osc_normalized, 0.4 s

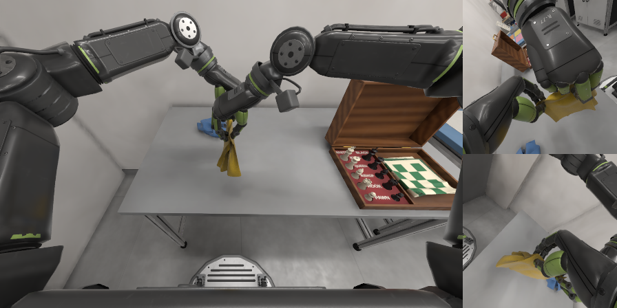R 409 5 255, 10 0 -99, 1 100 1, 0, tips 15 41 123, 24 57 125, 6 56 124, -10 43 56, -22 42 51. L 499 5 253, -9 0 -100, 1 100 0, 0, tips 17 -44 122, 24 -57 124, 6 -57 124, -10 -43 56, -22 -42 51. Base. Head 0 49. Camera 101 1 532, 66 0 -75, 0 -100 0

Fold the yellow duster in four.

[0.000, -0.004, 0.000, 0.000, 0.000, 0.000, 1.00, 0.000, 0.000, 0.000, 0.000, 0.000, 0.000, 0.000, 0.000, 0.000, 0.000, 0.000, 0.000, 0.000, 0.000, 0.000, 0.000, -0.004, 0.000, 0.000, 0.000, 0.000, 1.00, 0.000, 0.000, 0.000, 0.000, 0.000, 0.000, 0.000, 0.000, 0.000, 0.000, 0.000, 0.000, 0.000, 0.000, 0.000, 0.000, -0.590, 0.000, 0.000, 0.000]
